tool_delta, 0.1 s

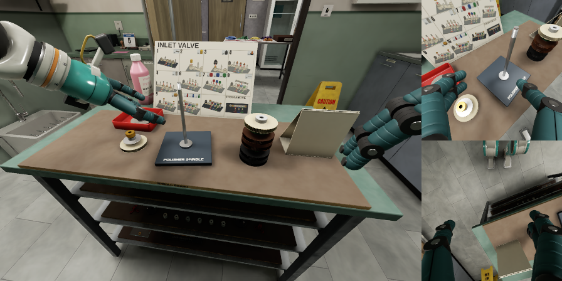R 218 110 94, 0 100 0, -88 0 47, 126, tips 0 -75 146, 12 74 147, -12 74 147. L -144 161 331, 52 66 54, 67 8 -74, 88, tips 0 53 146, 12 -52 146, -12 -52 147. Base. Camera 306, 0 60 80, 100 0 0

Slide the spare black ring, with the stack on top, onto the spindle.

R500500500 L496553506496508503499t500500500i500500500m500500500 B500500500
